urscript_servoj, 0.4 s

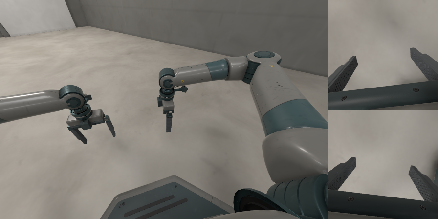R joints 97 38 -102 113 -89 81 -5, 546 -168 261, 0 0 -100, -99 17 0, 128. L joints 94 41 -101 113 89 -80 72, 554 191 242, 0 0 -100, 1 -100 0, 128. Torso joints 27. Base. Head -17 43. Camera 132 -25 758, 69 -22 -69, -30 -96 0
servoj([1.6857, 0.6651, -1.7841, 1.9805, -1.5464, 1.4058, -0.0935]) # right
rq_move(0) # right
servoj([1.6357, 0.7161, -1.7702, 1.9648, 1.5516, -1.4023, 1.2530]) # left
rq_move(1) # left
set_torso([0.027])
set_base([0.000, 0.000, 0.0000])
set_head([-0.3010, 0.7514])

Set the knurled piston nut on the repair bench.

servoj([1.6861, 0.6654, -1.7842, 1.9817, -1.5472, 1.4057, -0.0925]) # right
set_base([0.130, 0.009, 0.1320])
set_head([-0.2982, 0.7514])
